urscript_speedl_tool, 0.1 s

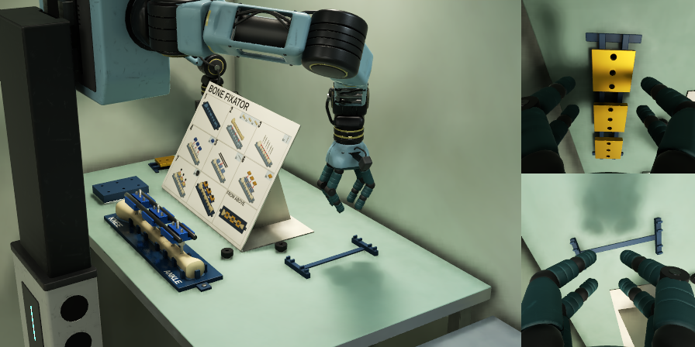R 172 656 1481, 0 100 0, -94 0 -34, 24, tips 18 -20 131, 19 21 131, -19 20 131, -19 -20 131. L -137 742 2101, -1 100 0, 44 0 -90, 69, tips 19 43 131, 19 -43 131, -19 -43 131, -19 43 131. Base. Camera 795, 0 37 93, 100 0 0

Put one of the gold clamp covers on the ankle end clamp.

speedl(in_tool([0.000, 0.000, 0.000, 0.00, 0.00, 0.00]), a=5) # right
rq_move(198) # right
set_thumb([0.000, 0.000, 0.000]) # right
set_index([0.000, 0.000, 0.000]) # right
set_middle([0.000, 0.000, 0.000]) # right
set_ring([0.000, 0.000, 0.000]) # right
speedl(in_tool([0.000, 0.000, 0.000, 0.00, 0.00, 0.00]), a=5) # left
rq_move(96) # left
set_thumb([0.000, 0.000, 0.000]) # left
set_index([0.000, 0.000, 0.000]) # left
set_middle([0.000, 0.000, 0.000]) # left
set_ring([0.000, 0.000, 0.000]) # left
set_base([0.045, 0.025, -0.07])
